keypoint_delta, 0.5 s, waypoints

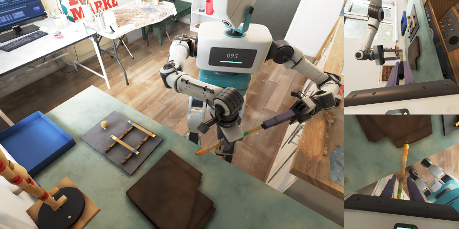R 190 597 418, 17 97 17, -33 -11 94, 39. L 364 567 477, -93 19 -32, 11 96 26, 14. Base. Camera 1612, -1 73 69, 100 1 0

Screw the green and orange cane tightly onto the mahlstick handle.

R495501516508493468511509470 L500501500491471511508523492
